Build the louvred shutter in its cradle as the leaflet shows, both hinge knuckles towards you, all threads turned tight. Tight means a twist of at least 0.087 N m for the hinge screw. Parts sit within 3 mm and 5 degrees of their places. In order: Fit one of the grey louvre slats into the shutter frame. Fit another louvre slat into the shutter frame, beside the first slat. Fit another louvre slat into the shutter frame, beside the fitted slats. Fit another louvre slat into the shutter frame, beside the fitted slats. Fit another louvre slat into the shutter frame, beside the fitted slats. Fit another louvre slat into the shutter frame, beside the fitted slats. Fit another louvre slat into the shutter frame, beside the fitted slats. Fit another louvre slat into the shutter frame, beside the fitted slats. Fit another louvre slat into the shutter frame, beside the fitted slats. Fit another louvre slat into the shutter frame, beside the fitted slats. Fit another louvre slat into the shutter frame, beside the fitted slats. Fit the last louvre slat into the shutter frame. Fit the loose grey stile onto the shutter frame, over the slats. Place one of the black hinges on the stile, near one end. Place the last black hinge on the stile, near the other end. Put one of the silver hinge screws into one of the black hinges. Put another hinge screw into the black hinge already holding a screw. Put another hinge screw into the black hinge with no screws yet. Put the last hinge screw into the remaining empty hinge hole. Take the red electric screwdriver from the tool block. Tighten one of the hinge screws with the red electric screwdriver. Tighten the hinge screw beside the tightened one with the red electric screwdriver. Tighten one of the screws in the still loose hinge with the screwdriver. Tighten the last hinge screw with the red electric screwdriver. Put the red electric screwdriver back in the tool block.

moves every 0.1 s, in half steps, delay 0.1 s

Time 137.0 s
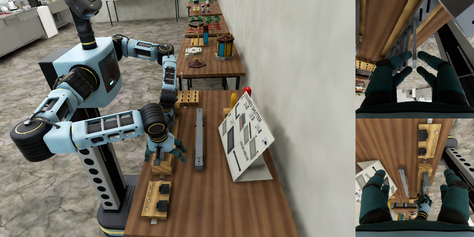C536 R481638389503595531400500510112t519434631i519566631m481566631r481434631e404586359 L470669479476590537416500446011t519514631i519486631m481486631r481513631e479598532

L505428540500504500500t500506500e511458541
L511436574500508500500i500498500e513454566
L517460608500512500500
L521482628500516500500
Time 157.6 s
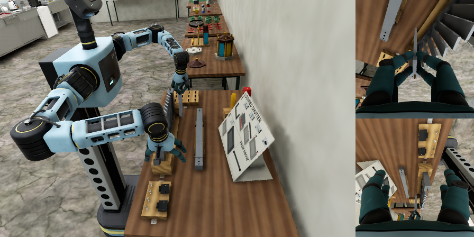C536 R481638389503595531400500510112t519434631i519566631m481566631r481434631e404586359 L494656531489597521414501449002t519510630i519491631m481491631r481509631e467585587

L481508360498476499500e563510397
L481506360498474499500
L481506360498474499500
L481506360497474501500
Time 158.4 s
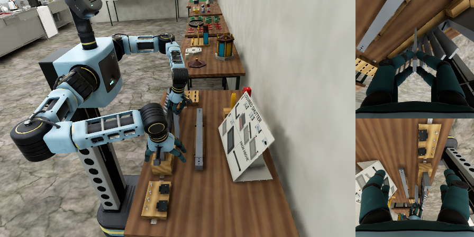C536 R481638389503595531400500510112t519434631i519566631m481566631r481434631e404586359 L488659483483597517432501427002t519510630i519491631m481491631r481509631e481590547

L483506370496478498500
L486504391496480498500
L488502423496486498500
L495500460
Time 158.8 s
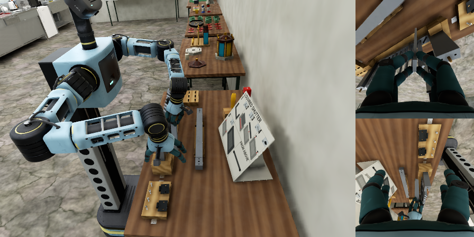C536 R481638389503595531400500510112t519434631i519566631m481566631r481434631e404586359 L486660464482597515441501420002t519510630i519491631m481491631r481509631e479592532

hold
L500500500
hold
hold
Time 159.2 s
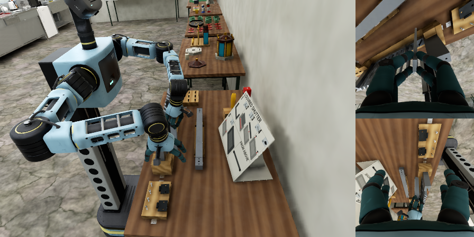C536 R481638389503595531400500510112t519434631i519566631m481566631r481434631e404586359 L485660461482597514442500418002t519510630i519491631m481491631r481509631e478593527

L478496505
L456494508501502498500
L438492510502506496500
L433492510502510496500
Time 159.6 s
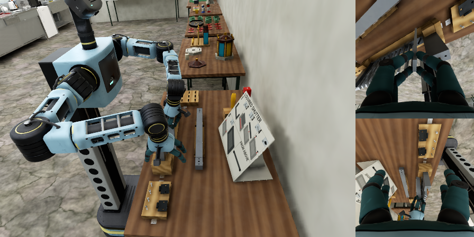C536 R481638389503595531400500510112t519434631i519566631m481566631r481434631e404586359 L481659461482597514442501419002t519510630i519491631m481491631r481509631e479593528

L437494512499518497500t500488495e503490508
L441496516497526496500
L452500526492534494500
L457502535487538489500
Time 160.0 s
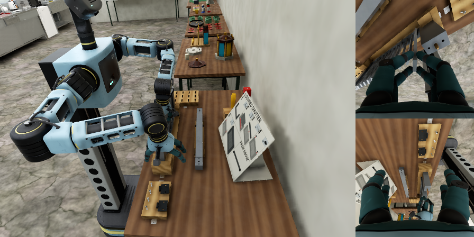C536 R481638389503595531400500510112t519434631i519566631m481566631r481434631e404586359 L471659463487598515433502426002t519510631i519491631m481491631r481509631e479592530

L462502542484540488500
L467502542484540488500
L477510529489528490500
L489518513
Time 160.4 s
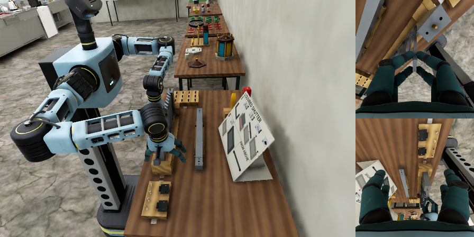C536 R481638389503595531400500510112t519434631i519566631m481566631r481434631e404586359 L465659470498600507417502445002t519510631i519491631m481491631r481509631e481590540

L496516503
hold
L499502502
hold
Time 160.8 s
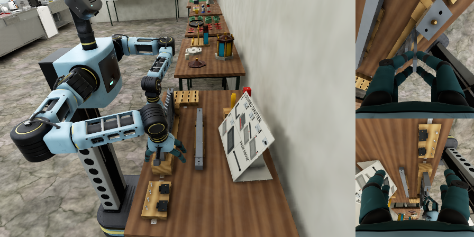C536 R481638389503595531400500510112t519434631i519566631m481566631r481434631e404586359 L465662470498600507416502446002t519510631i519491631m481491631r481509631e481591540

hold
hold
L500502500
L500504500
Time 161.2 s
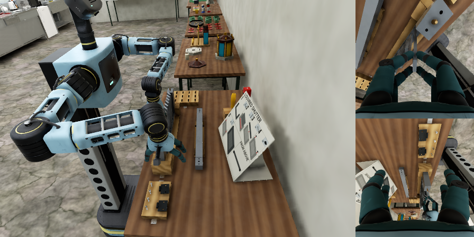C536 R481638389503595531400500510112t519434631i519566631m481566631r481434631e404586359 L465662470498600507416502446002t519510631i519491631m481491631r481509631e481591540

L500508500
L500510500
L497508501m500519490
hold
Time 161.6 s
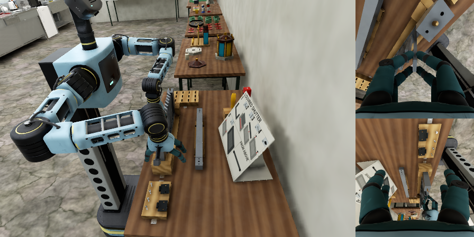C536 R481638389503595531400500510112t519434631i519566631m481566631r481434631e404586359 L465663469498600507416502446002t519510631i519491631m481491631r481509631e481591539

hold
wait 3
L497502501
L497504501
L496506503
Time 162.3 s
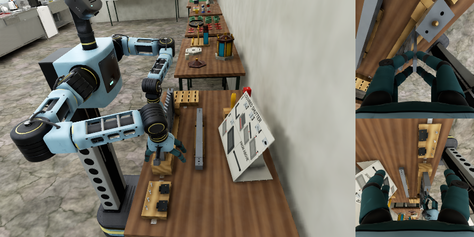C536 R481638389503595531400500510112t519434631i519566631m481566631r481434631e404586359 L465664469498600507416502446002t519510631i519491631m481491631r481509631e481592539

L497506507
L497508507
L499508502504502502500
L506510492508500506500
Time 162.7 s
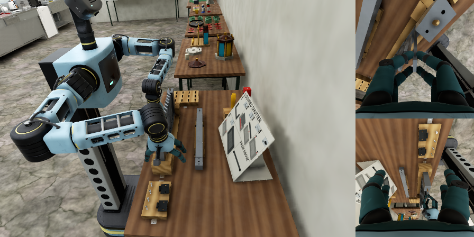C536 R481638389503595531400500510112t519434631i519566631m481566631r481434631e404586359 L464665470498600507416502446002t519510631i519491631m481491630r481509631e481592539

L516512477517500510500
L524514463522500515500
L519514469
L510514483510500507500t500487494m500517491
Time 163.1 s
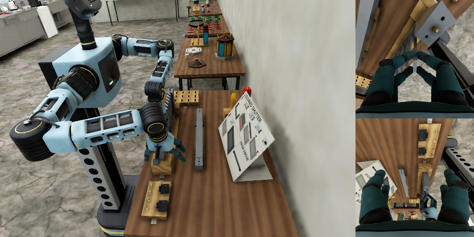C536 R481638389503595531400500510112t519434631i519566631m481566631r481434631e404586359 L466665466493599514416502446002t519510631i519492631m481491630r481509631e480594533

hold
hold
hold
L492492516494500495500e506486520
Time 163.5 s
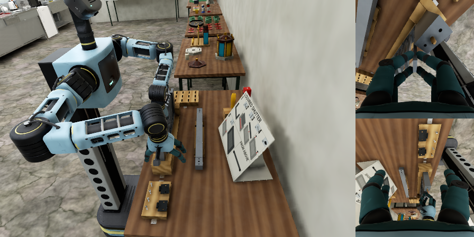C536 R481638389503595531400500510112t519434631i519566631m481566631r481434631e404586359 L468665464490598518416502446001t519509630i519491631m481491630r481509631e479595529

L487476523490500493500e509478536
L487474523490500493500e509478533
Lt500489496i500519491m500515493r500483492e504488515
Lt500488495i500521490m500517492r500482491
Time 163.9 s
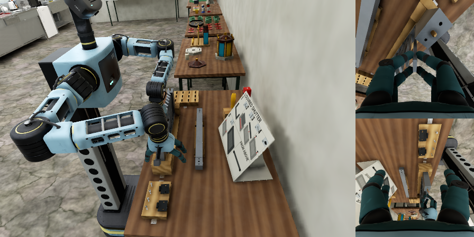C536 R482638389503595531400500510112t519434631i519566631m481566631r481434631e404586359 L467663466494599514416502446002t519509630i519491631m481491630r481509631e480592533

Lt500491497i500516493m500512495r500487494
hold
L498498504t500491496
L497488512494500495500
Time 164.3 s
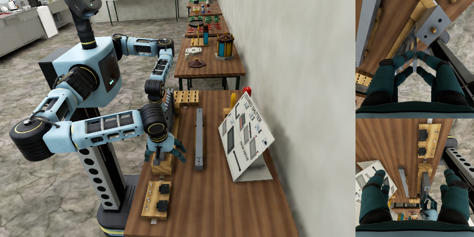C536 R481638389503595531400500510112t519434631i519566631m481566631r481434631e404586359 L466662467494599513416502446002t519510631i519491632m481491630r481509631e480591534

L495478515488496492500
L502478505494486495500
L514486489505474504500
L524494474513466511500
